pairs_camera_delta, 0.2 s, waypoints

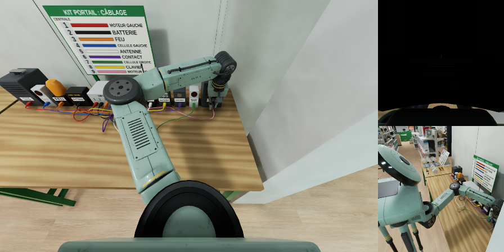R 131 -116 689, 0 46 89, 100 1 0, 14. Base. Head 0 50. Camera 505, 0 -64 -77

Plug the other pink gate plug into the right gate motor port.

position x=+0 y=+1 z=-1 rotation rx=+0.1 ry=+0.1 rz=+0.0 grip=-14 | base forward=+0 left=+0 turn_left=+0.0
